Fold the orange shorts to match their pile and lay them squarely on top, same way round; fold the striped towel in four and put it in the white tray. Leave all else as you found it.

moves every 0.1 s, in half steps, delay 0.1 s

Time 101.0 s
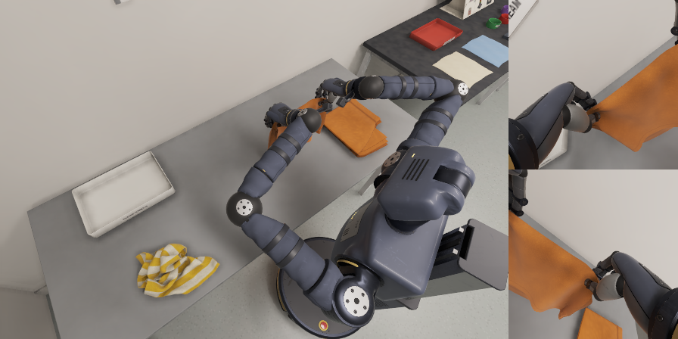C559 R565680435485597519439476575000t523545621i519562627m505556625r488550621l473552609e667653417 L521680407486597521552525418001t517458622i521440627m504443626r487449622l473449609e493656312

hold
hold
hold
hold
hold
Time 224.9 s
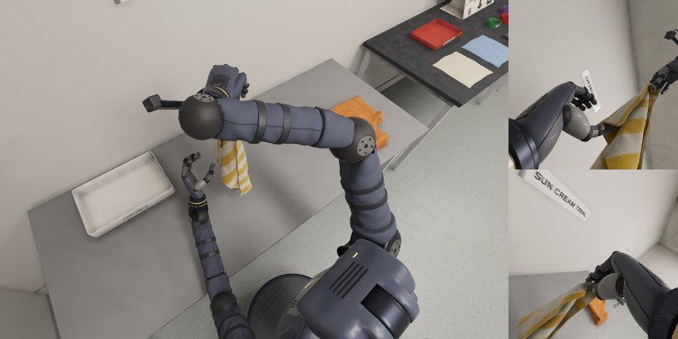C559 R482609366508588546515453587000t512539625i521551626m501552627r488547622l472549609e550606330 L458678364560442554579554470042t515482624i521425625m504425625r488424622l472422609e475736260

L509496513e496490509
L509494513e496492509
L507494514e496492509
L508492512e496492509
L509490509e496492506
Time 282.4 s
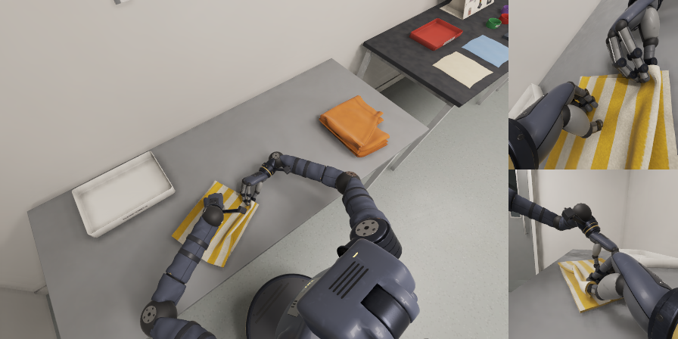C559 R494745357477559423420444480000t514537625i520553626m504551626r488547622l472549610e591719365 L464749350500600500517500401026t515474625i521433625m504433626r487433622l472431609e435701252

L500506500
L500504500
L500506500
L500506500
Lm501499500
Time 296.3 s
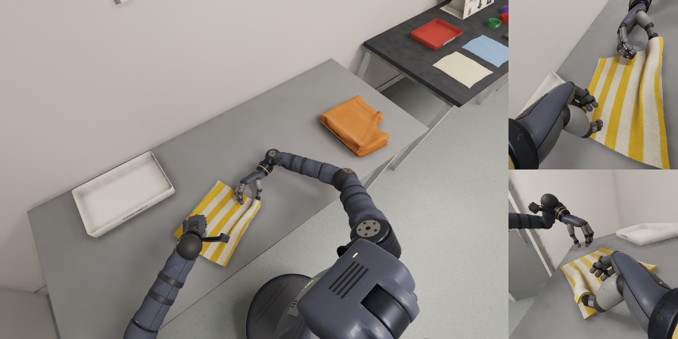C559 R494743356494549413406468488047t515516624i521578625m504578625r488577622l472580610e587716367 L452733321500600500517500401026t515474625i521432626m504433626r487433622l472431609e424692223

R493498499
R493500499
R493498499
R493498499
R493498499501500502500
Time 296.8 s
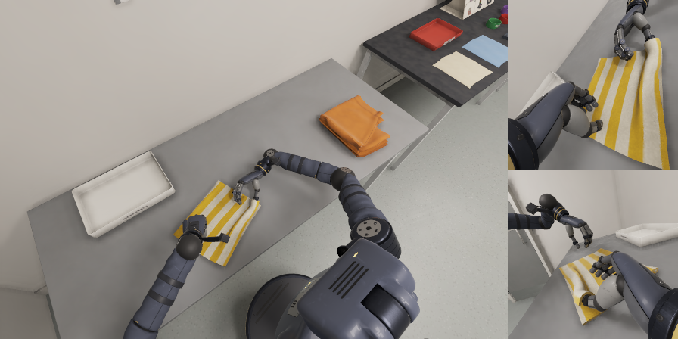C559 R492743356494550413406468488047t515516625i521578625m504578625r488578622l472580610e585715367 L452733321500600500517500401026t515474625i521432626m504433626r487433622l472431609e424692223

R495498498
R496498500
hold
hold
hold
R497506499
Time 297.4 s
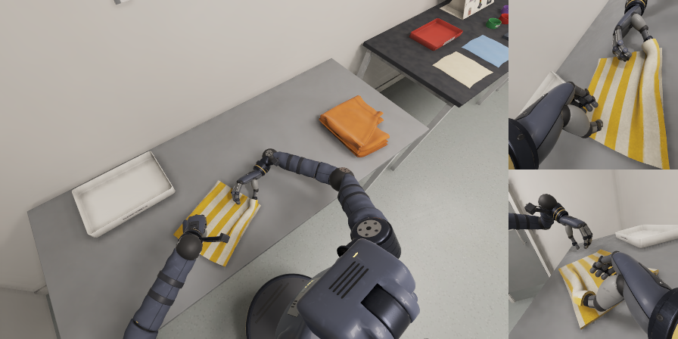C559 R491743356494550413406467488047t515516625i521578625m504578625r488578622l472580610e584715367 L452733321500600500517500401026t515474625i521432626m504433626r487433622l472431609e424692223

R496512500
R495516503499500498500
R493514504500500500500
R492506502504500504500
R493500504509502509500
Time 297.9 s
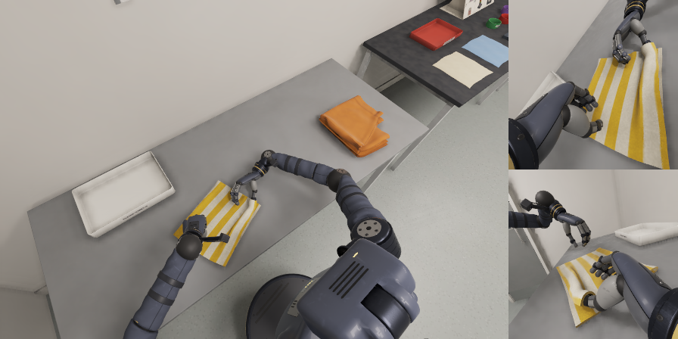C559 R489746357493550414407466488047t515516625i521578625m504578625r488578622l472580610e581717366 L452733321500600500517500401026t515474625i521432626m504433626r487433622l472431609e424692223

R491498505511502512500
R491500505513502516500
R491500505513502516500
R491498505514504515500
R490496503513504513500
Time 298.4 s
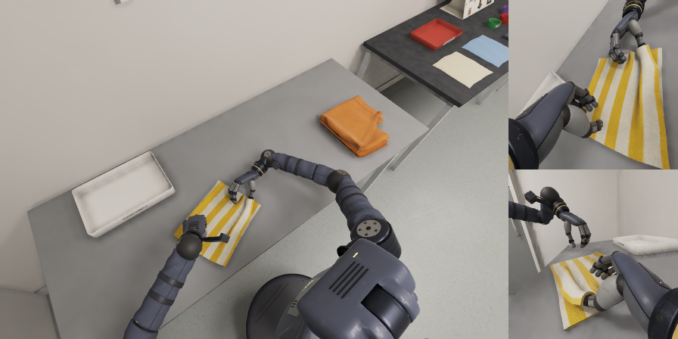C559 R486746358484559421412456485047t515516625i521578625m504578625r488578622l472580610e582718366 L452733321500600500517500401026t515474625i521432626m504433626r487433622l472431609e424692223

R491496505512502514500
R493496504512502514500
R493498504511502512500e504498503
R494496505509502509500
R494496505506502508500
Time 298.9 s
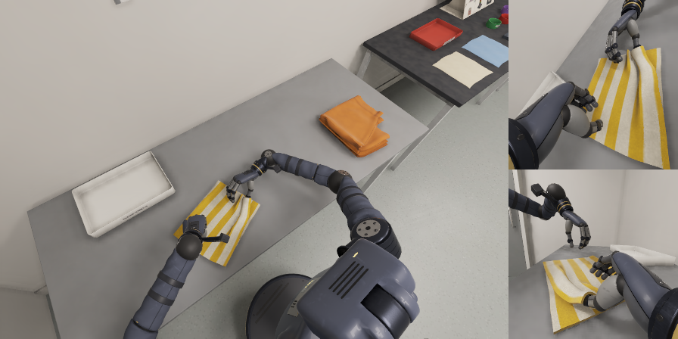C559 R484745360475564428417447482047t515516625i521578625m504578625r488578622l472580610e583718366 L452733321500600500517500401026t515474625i521432626m504433626r487433622l472431609e424692223

hold
R497500499501500502500
hold
R500500500
hold
R502496499 L501500506500502500500
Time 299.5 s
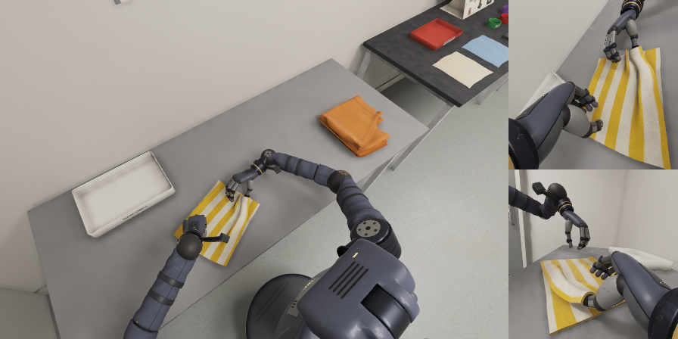C559 R483745360473565429418446481047t515516625i521578625m504578625r488578622l472580610e583718366 L452733321500600500517500401026t515474625i521432626m504433626r487433622l472431609e424692223

R502490499499498498500 L502500513500504500500
R502486499498498496500 L504500516500504500500
R504484498497500495500 L504500516500506500500
R504486496497500495500 L503500519500506500500
R506488495497498495500 L504500521500508500500
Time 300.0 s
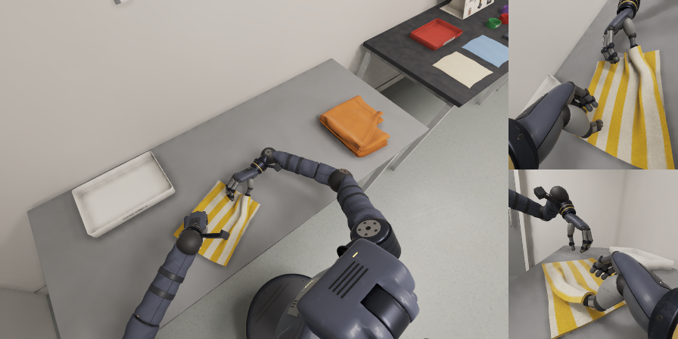C559 R484741360476564427416448482047t515516625i521578625m504578625r488578622l472580610e584717367 L453733325500600500512500401026t515474625i521432626m504433626r487433622l472431609e424692227

R509492495497498495500 L503500523500508500500
R511494495497498495500 L504500525500508500500
R513498491498498496500 L504500525500508500500
R519500488498498496500 L504500525500508500500
R522500487 L505500527501510502500
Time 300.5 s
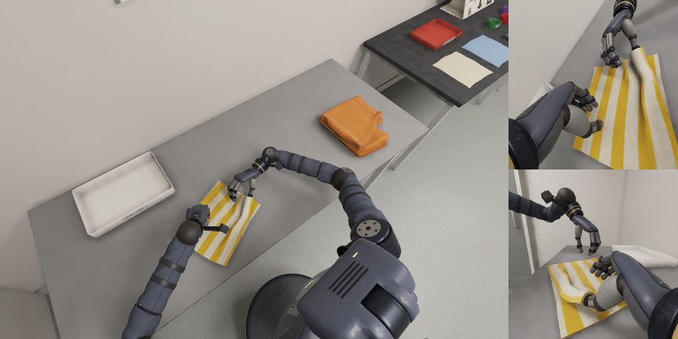C559 R487740357480564426415452481047t515516625i521578625m504578625r488578622l472580610e587716367 L454733332500600500504500400026t515474625i521432626m504433626r487433622l472431609e425692233

R522500487499498498500 L505500527501510502500
R519500488498498496500 L506502526500510500500
R514502493500498496500 L505502527500508500500e505494524
R507504496504498498500 L505500527500508500500
R501504497505498502500 L504498525500508500500
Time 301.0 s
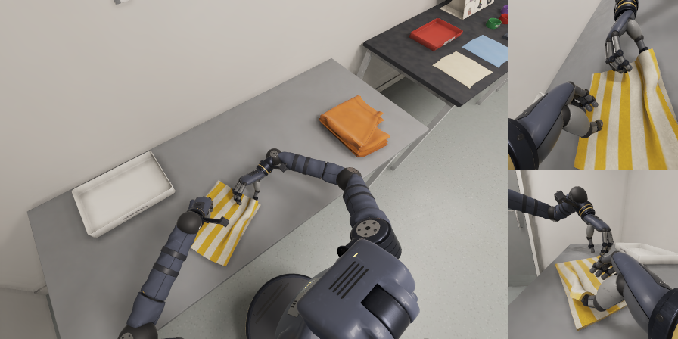C559 R492741355483565426414454479047t515516625i521578625m504578625r488578622l472580610e591715367 L455733340500600499495499400026t515474625i521432626m504433626r487433622l472431609e427692240

R499506498506498504500 L504500525502510499500
R500508500506498504500 L504500525502508499500
R498510501505498502500 L505500522500508500500
R497512499505500502500 L502500521500508500500
R497512499505500502500 L504500521500506500500
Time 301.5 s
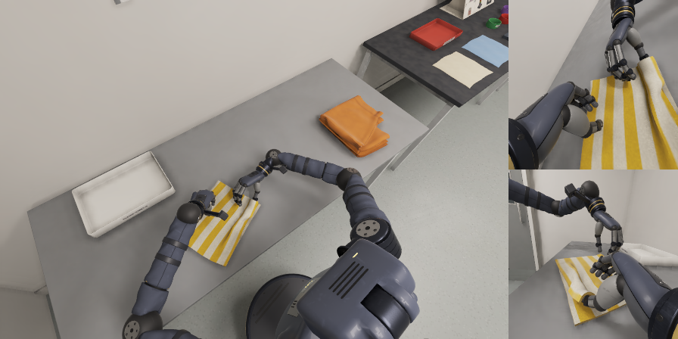C559 R491743355482568429415453476047t515516625i521578625m504578625r488578622l472580610e591716367 L456733346500600500487500401026t515474625i521432626m504433626r487433622l472431609e429692246

R500512500505498502500e498496501 L503500519500506500500
R498512501 L504500516500506500500
R498510501503500501500 L502500513500504500500
R497506499503500501500
hold
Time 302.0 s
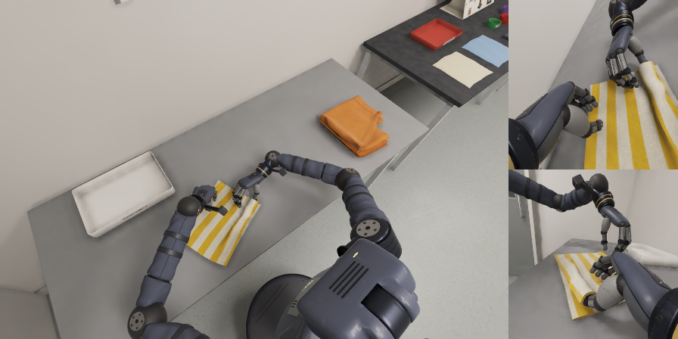C559 R491746355482570431416453474047t515516625i521578625m504578625r488578622l472580610e590716367 L457733350500600499483499401026t515474625i521432626m504433626r487433622l472431609e431691250

L500500500
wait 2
R502502499
R502504499
R500504500
R500504500
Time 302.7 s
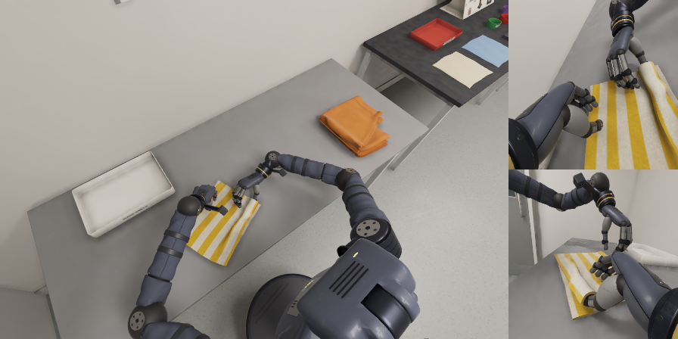C559 R491747355482571432416453474047t515516625i521578625m504578625r488578622l472580610e590716366 L457733350500600500483500401026t515474625i521432626m504433626r487433622l472431609e431691250

R500504500
R500504500
R500504500
R500506500
hold
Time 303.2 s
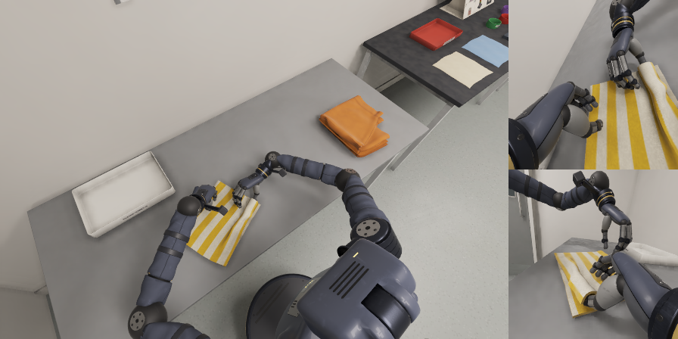C559 R491748355482571432416453474046t516516625i521578625m504578625r488578622l472580610e590716366 L457733350500600500483500401026t515474625i521432626m504433626r487433622l472431609e431691250

hold
Rt498498500
hold
Rt497498500
hold
R499504498t497497500
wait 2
Rt496497500 L505500513500504500500
Rt496496500 L512502528500506500500
L515504539500508500500
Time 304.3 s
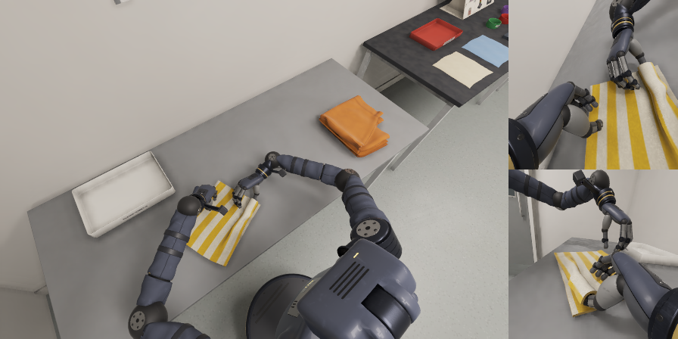C559 R491748355482571432416453473046t516517624i521578625m504578625r488578622l472580610e589716366 L458733352500600500481500402026t515474625i521432626m504433626r487433622l472431609e432692253

L517508543500510500500
L516512541501510502500
L517516538501510502500
Rt496496500 L515518535502510499500
Rt496495500 L513520529502510499500
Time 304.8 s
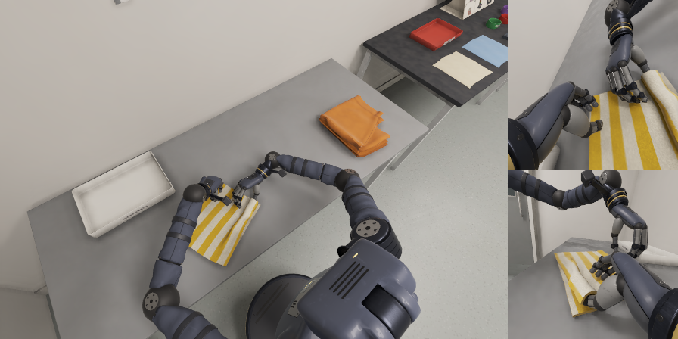C559 R491748355482571432416453474046t516517624i521578625m504578625r488578622l472580610e589716366 L463737364500600500472500404026t515474625i521432626m504433626r487433622l472431609e440693263

L509522522500510500500
Rt495495500 L508524516500510500500
L505528511
L505532506
L502532504
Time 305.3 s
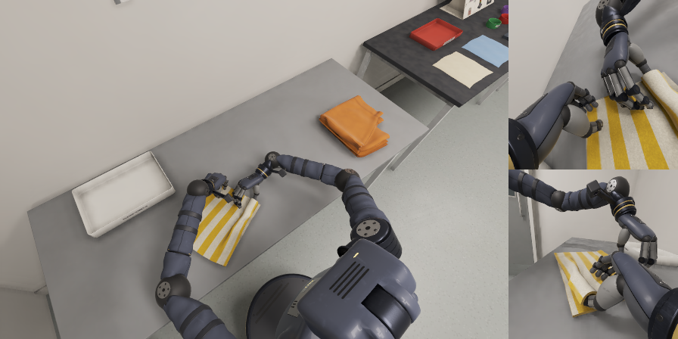C559 R491748355482571432416453474046t515517624i521578625m504578625r488578622l472580610e589716366 L465743368500600500465500406026t515474625i521432626m504433626r487433622l472431609e444697267

Rt495495500 L501528502e502506499
L500518500
Rt495494500
L500500500
hold
hold
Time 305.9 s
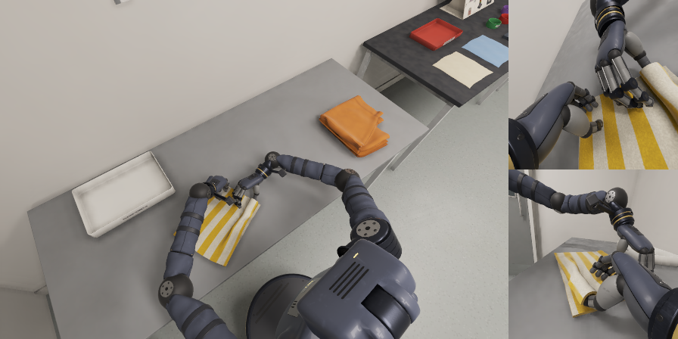C559 R491748355482571432416453474046t515516624i521578625m504578625r488578622l472580610e590716366 L465748368500600500466500406026t515474625i521432626m504433626r487433622l472431609e445698267

L500502500
L500504500
L498506501
L498506501
Rt495494500 L500506500
hold
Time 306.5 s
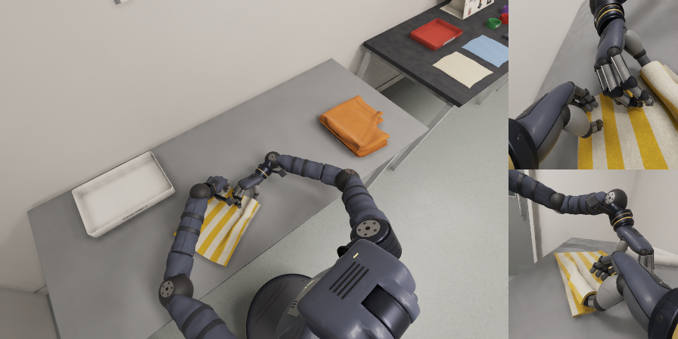C559 R491748355482571432416453474046t515516624i521578625m504578625r488578622l472580610e590716366 L465749368500600500466500406026t515474625i521432626m504433626r487433622l472431609e445698267

L500504500
Rt495493500 L501506502
L501506502
L500506500
Lm500499500
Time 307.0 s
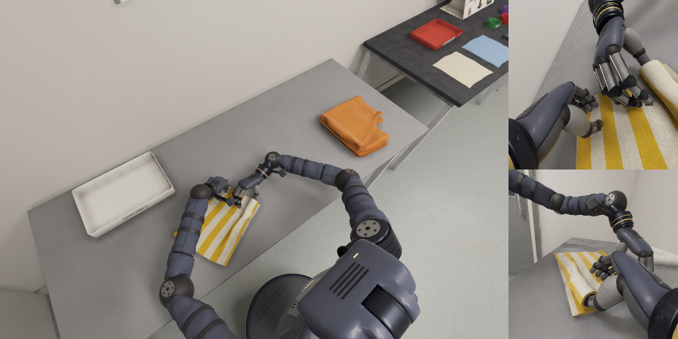C559 R491748355482571432416453474047t515516624i521578625m504578625r488578622l472580610e589716366 L465750368500600500466500406026t515474625i521433626m504433625r487433622l472431609e445699267

hold
Li499500500
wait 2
L496504502m500499500
L494504505i500501499
L492504506
Rt496493499 L491502505i501500500
L489502505t500501499
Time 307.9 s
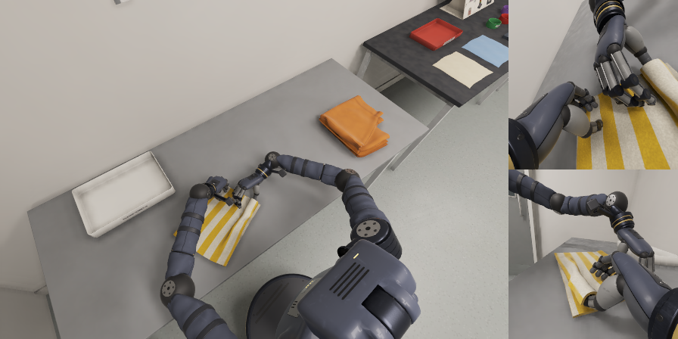C559 R491748355482571432416453474047t515516624i521578625m504578625r488578622l472580610e590716366 L464750369500600500465500406025t515474625i521434625m504433625r487433622l472431609e446699268

L489504505
Rt496493500 L491502505
L491502505
Lm500499501
Rt496494501 Lt499500501
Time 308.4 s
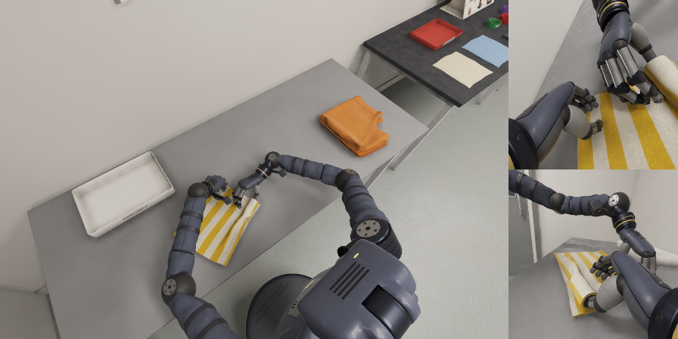C559 R491748355482571432416453474047t514516624i521578625m504578625r488578622l472580610e590716366 L463750369500600500465500406026t516474624i522433625m504433625r487433622l472431609e446698269

L496502502
Li499499501
Rt497494500
L493504504t499500500
L492504506
L490502507t499499500
L489502505i500498499
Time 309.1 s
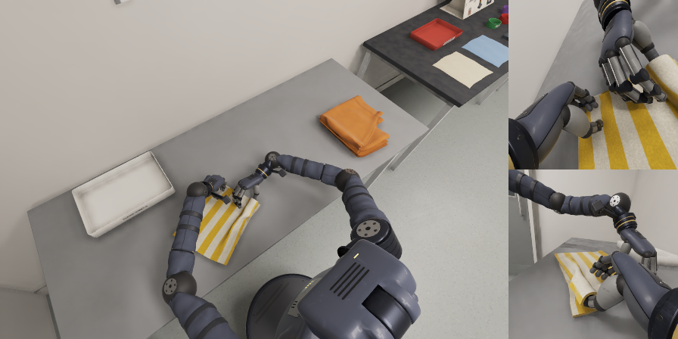C559 R491748355482571432416453474047t514516624i521578625m504578625r488578622l472580610e589716366 L462750370500600500465500406026t516474625i521433626m504433625r487433622l472431609e447698270

L489504505
L489504505m500499500
Rt497494500 L490502507t498500500
L490502507
L491502505i500500501
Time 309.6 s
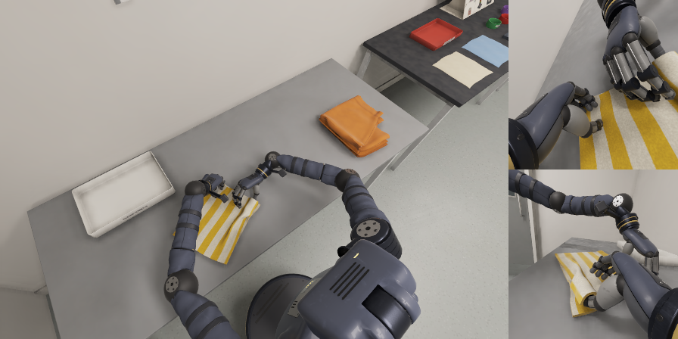C559 R491748355482571432416453474047t515516624i521578625m504578625r488578622l472580610e589716366 L460750372500600500465500406026t515473625i521432625m504432625r487433622l472431609e448698271

L491502505t499501500
Rt498494500
hold
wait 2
R502502499
R503498501
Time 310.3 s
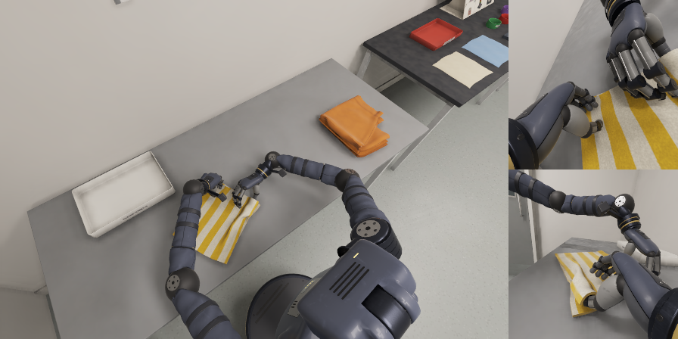C559 R491748355482571432416453474047t515516624i521578625m504578625r488578622l472580610e590716366 L459750372500600500466500406026t515474625i521432626m504432625r487433622l472431609e449698272

R504498507t498494501
R507498514
R512500519t500495501 Lm499500500
R513500522t501496500
R512500523 Li501500500
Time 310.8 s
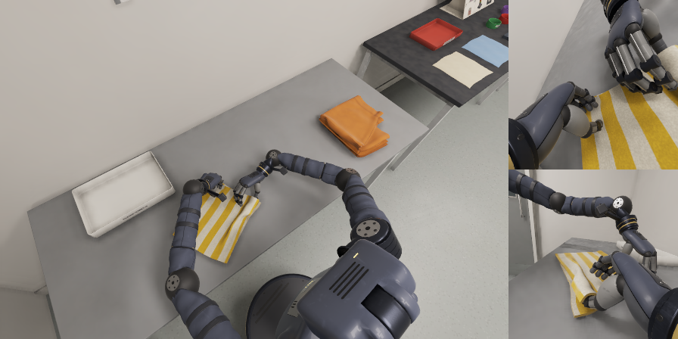C559 R493747358482571432416453473049t513514625i521578625m504578625r488578622l472580610e590716367 L459750372500600500466500406026t515474625i521432626m504432625r487433622l472431609e449698272

R511498521t501498500
R510498520t501498500
R511500517t501499500 Lt499501499m501500500
R508500516t501500499 Li500500499
R506498513t501501499
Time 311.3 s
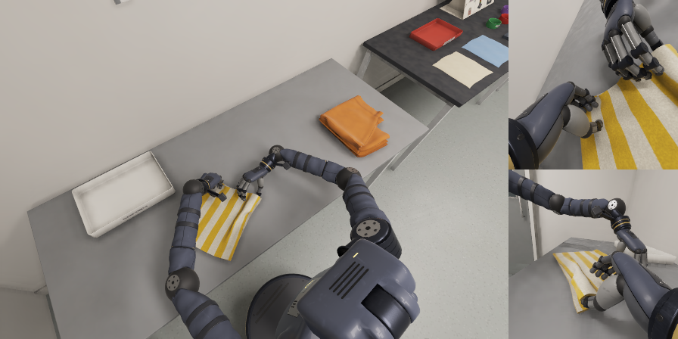C559 R496747364482571432416453474050t515513625i521578625m504578625r488578622l472580610e591715367 L458750372500600500466500406026t515474624i522433626m504432625r487433622l472431609e449698272

Rt500502500
R501500502t500502500 Li499500500
Rt500502500 Lt500500501
hold
Rt500498500i500502500m500502500r500503500l500502500 L500500500t500507501i500494501m500493501r500493500l500493500
R499494498504498500500 L500486500t500516500i500485500m500484500r500489500l500486500
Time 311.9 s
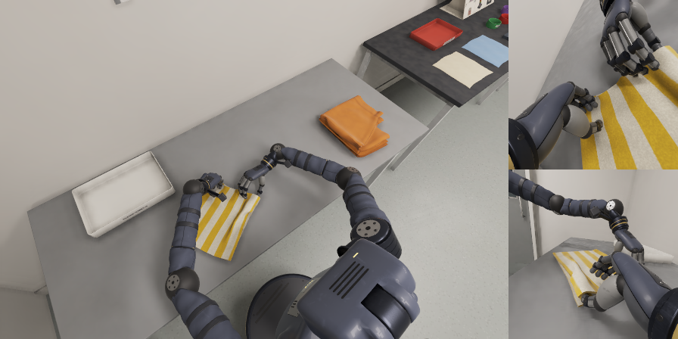C559 R497746365482571432416453474048t515515624i521578625m504578625r488579622l472581610e591715367 L458750372500600500466500406028t515475624i521432625m504431625r487431622l472429609e449698272

R501486497509494500500r500502500 L500470500t500517500i500483500m500483500r500489500
R501480497512492501500e501480511 L502464499t501511500i500490500r500493500l501494500
R502476495514490502500 L503466496t501501500i500499500m500499500l500499500
R501476493516490501500 L504472489t500497500i500503500m500504500
R500478491518490500500 L504480480
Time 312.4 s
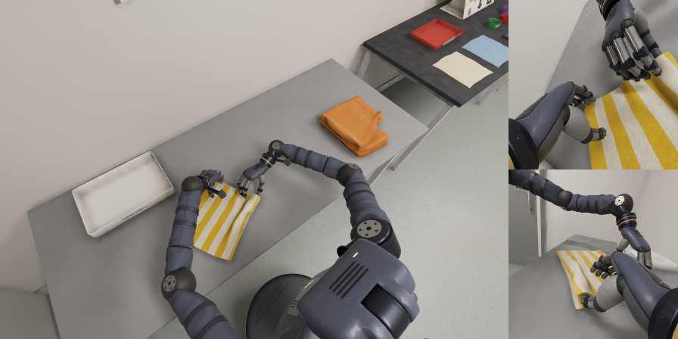C559 R497742364486578439419456462051t515513624i521580625m504580625r488581622l472582610e591710370 L459742371500600500466500406056t515489624i521418625m504417625r487420622l472417609e446694270

R500480491519488502500 L505484466500502500500
R500482491521486501500 L509486451t500499500e461496455
R499486489521488501500 L511488436
R499490489521488501500 L513488428
R500494487522488500500 L516492425
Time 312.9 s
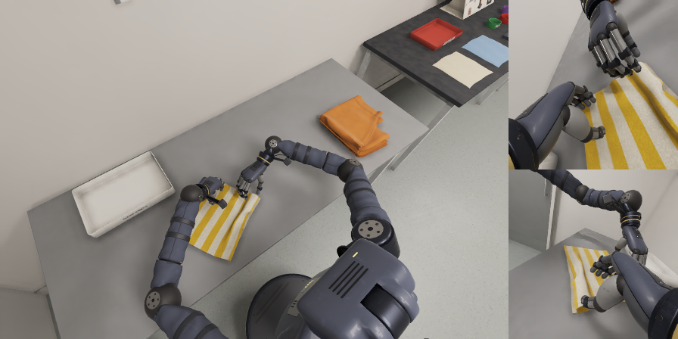C559 R497738362492588454424464445051t515513624i521580625m504580625r488581622l472582610e590706372 L461738357500600500465500406053t515487624i521419625m504419625r487420622l472417609e436694257

R499498485524490499500 L518494424500502500500
R495500482524490499500 L518498428
R495498480522490500500 L517500436
R494500479522492500500 L518502442497502499500
R494502479522492500500 L520504445497504499500e486496462
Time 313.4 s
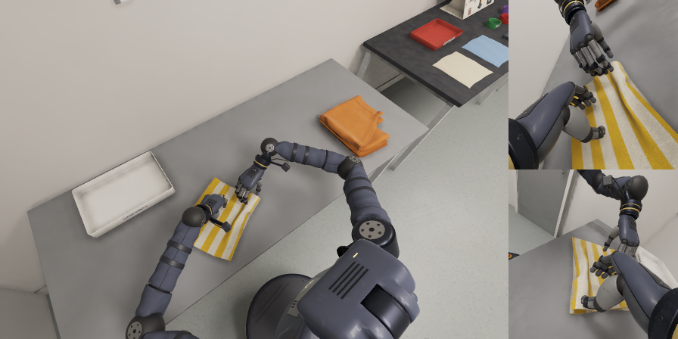C559 R496738358496597474430479432051t515513624i521580625m504580625r488581622l472582610e589703373 L466738338499600501464500407053t515487624i521419625m504419625r487420622l472417609e429696242

R492504479521492501500 L520506450
R492504479518492500500 L519506453499502498500
R492504479518492500500 L518508455499502498500
R493504481516492501500 L518508460500502500500
R494506483513494500500 L516508465500502500500
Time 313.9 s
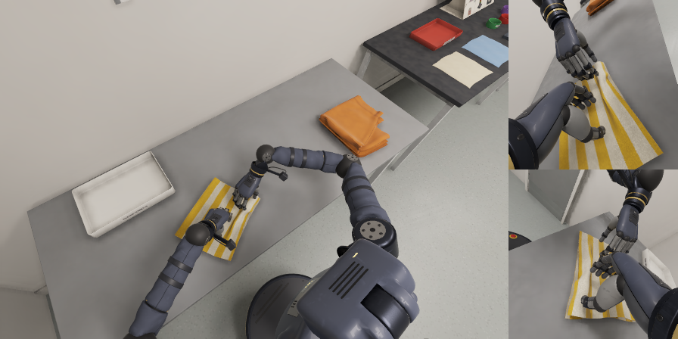C559 R494739353497600491436492424051t515513624i521580625m504580625r488581622l472582610e586702374 L471739326500600500462500408053t515487624i521419625m504419625r487420622l472417609e426696232

R495506485511496499500 L512508471
R495502491507498501500 L508504485
R498500496503498501500
L500500500
hold
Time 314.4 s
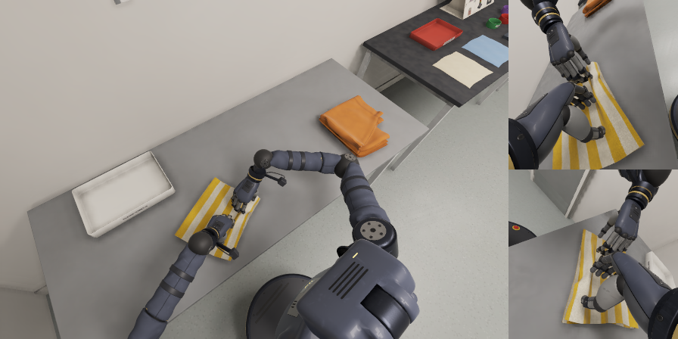C559 R493740351497600497437496422051t515513624i521580625m504580625r488581622l472582610e585702374 L473741322500600500461500408053t515487624i521419625m504419625r487420622l472417609e426697229

R501500502 L500500500
R501502506 L503500505
R504504512e504492503 L507502510
R505504515 L509504513
R505506518 L511506512500502500500
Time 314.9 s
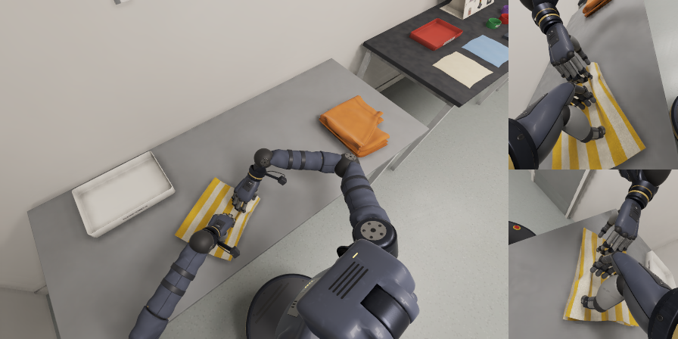C559 R494741354497600497437496422051t515513624i521580625m504580625r488581622l472582610e586701374 L474741324500600500461500408053t515487624i521419625m504419625r487420622l472417609e426697231

R504508516502500499500 L510508511
R505510513 L508508512
R503512510 L507510510
R503512505 L504512504
R501514502 L503514501
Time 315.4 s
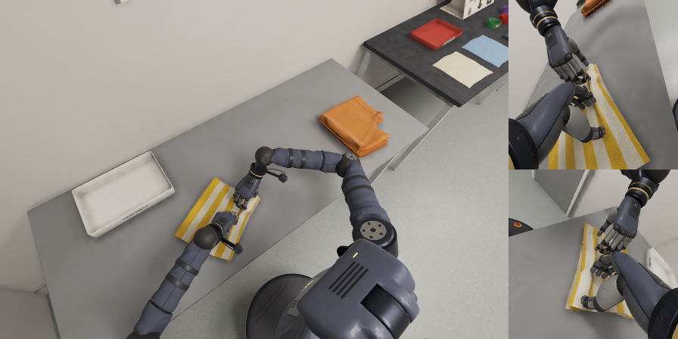C559 R495744357498600497437497422051t515513624i521580625m504580625r488581622l472582610e586701374 L476744326500600500460500408053t515487624i521419625m504419625r487420622l472417609e427699234

R503516501 L503516501
R502516499 L504516498
R502516499 L504516498498500501500
R504514498 L504514498
R504512498 L502512499
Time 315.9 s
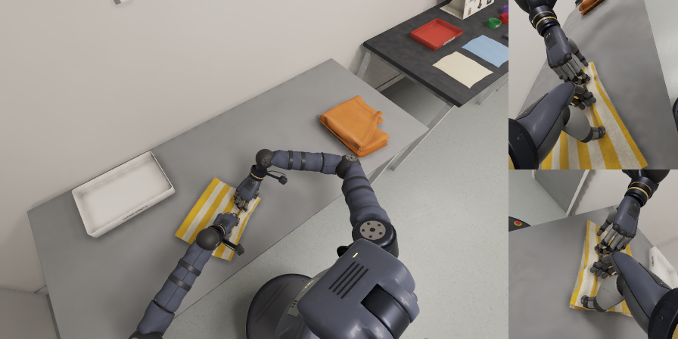C559 R495748357498600497437497422051t515513624i521580625m504580625r488581622l472582610e587703373 L477748326500600499460499408053t515487624i521419625m504419625r487420622l472417609e428701235

R502508499 L502508499
hold
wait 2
L500500500
R500500500 L500504500
R500502500 L499508498
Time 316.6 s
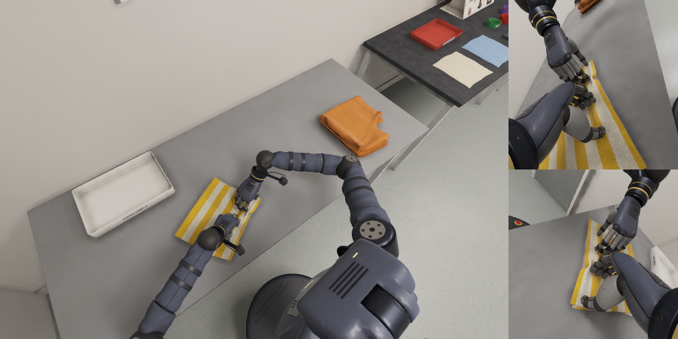C559 R495749357498600498437497422051t515513624i521580625m504580625r488581622l472582610e587703373 L477749326500600500460499408052t515487624i521419625m504419625r487420622l472417609e428702234

L499508498
L500508500
L500510500
R500502500 L500510500
hold
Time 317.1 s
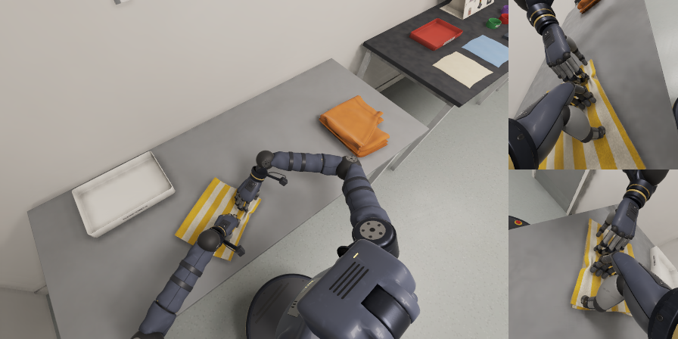C559 R496749357498600498437497422051t515513624i521580625m504580625r488581622l472582610e587704373 L477750326500600500460500408052t515487624i521420625m504420625r487420622l472417609e429703234

Li500500501
R498502501
hold
R500502500
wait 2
Li501499500
R498504501
Lt501499500m500499501
R500504500
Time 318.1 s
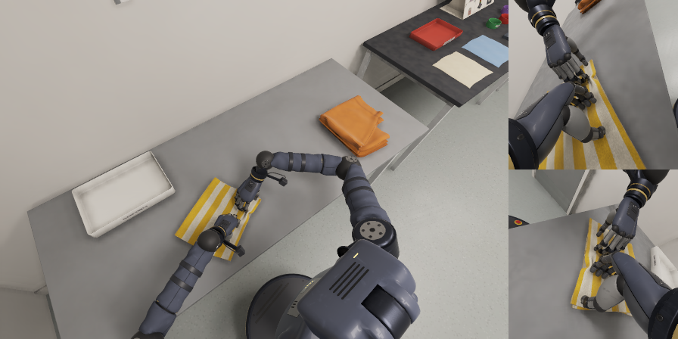C559 R495750357498600498437497422052t515513624i521580625m504580625r488581622l472582610e587704373 L477750326500600500460500408052t515487624i521420626m504420625r487420622l472417609e429703234

R501504502t499501500
R502504504 Lm499499501
R503504505m501501500
R504504507 Li500499500
Li500499499
R503502505t500499500 Lm500498500
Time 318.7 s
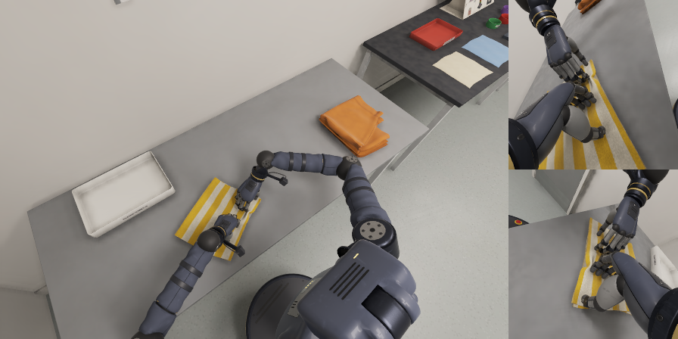C559 R496750357498600498437497422051t515515624i521581625m505581625r488581622l472582610e588704373 L477750326500600500460500408052t515487624i521420625m504420626r487420622l472417609e429703234

Rt500498500
R500504504 Lt501499500
R500504504m499499499
Rt500497500 Li500500501
hold
Rm500499500
hold
Rm500500501
R501502502
R501494502e500490500 L500500500t500499500e502494499
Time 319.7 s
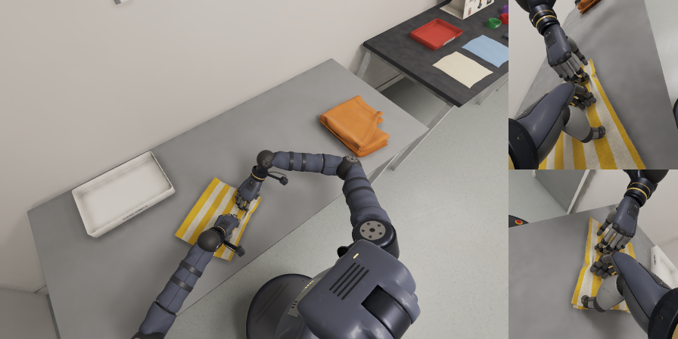C559 R496750358498600498437497422051t515514624i521581625m504580625r488581622l472582610e588704373 L477750326500600500460500408052t515487624i521420625m504420625r487420622l472417609e429703234

R499480503t501497500e500476500 L499486498e502480499
R499464503e500464500 L500468500e500464500
R500450500t500501500e501456502 L500452500m500501500e498456501
R502446499e501456502 L500446500t500501500e498454501
R502456499e500460500 L500454500e500458500
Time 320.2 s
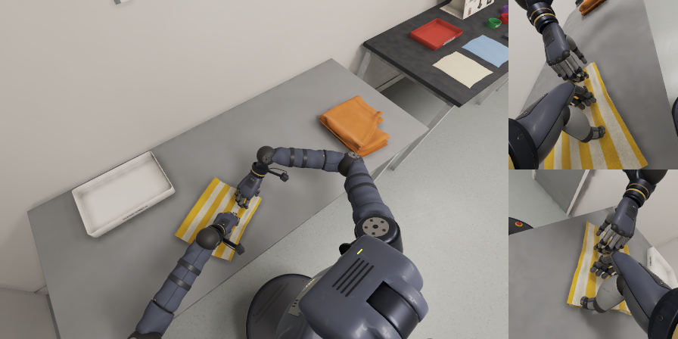C559 R496741358498600498437497422053t515512624i521580625m504580625r488581622l472582610e588694373 L477742326500600500460499408052t515486624i521419626m504419626r487420622l472417609e429694234

R500460500e500460500 L500460500e500458500
R498462501e500460500 L500464500e500460500
R500460500e500460500 L500460500e500460500
R499462498e500460500 L500460500e502462499
R500464500e500460500 L502464499e502462499
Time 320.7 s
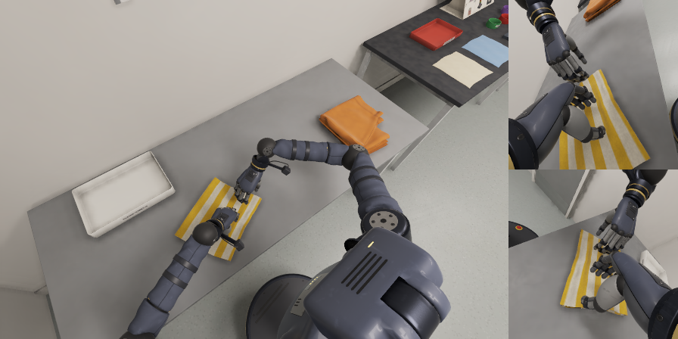C559 R496730358498600498437497422052t515513624i521580625m504580625r488581622l472582610e588683373 L477731326500600500460499408053t515487624i521419626m504419626r487420622l472417609e429682234

R500474500e499466498 L500476500e501468497
L500490500e501482497
L500498500
hold
hold
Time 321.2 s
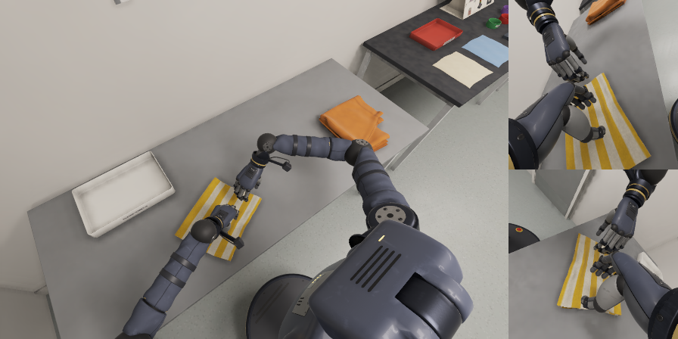C559 R496726358498600498437497422052t515513624i521580625m504580625r488581622l472582610e588679373 L477727326500600499460499408053t515487624i521419626m504419626r487420622l472417609e429678234

hold
R499498498500508500500t500496500i500504500m500504500r500504500l500505500 L495498498500498500500t500504500i500496500m500496500r500495500l500495500
R497498495500516500500t500495500i500505500m500505500r500505500l501503500 L490498498500494500500t500505500i500495500m500495500r500494500l501497501
R496498493499518498500l500504500 L488498499500494500500
R495498494499520498500 L487498497500494500500l500499500
